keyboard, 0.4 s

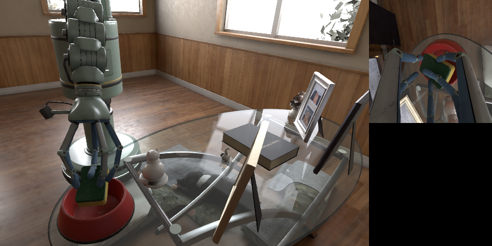R -209 373 440, 6 90 -43, 47 35 81, 48, tips 0 -41 192, 33 -11 192, -9 -12 175, -21 28 192, -39 -13 192. Camera 1013, 2 44 90, 100 -4 0

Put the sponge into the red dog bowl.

> f17 x2
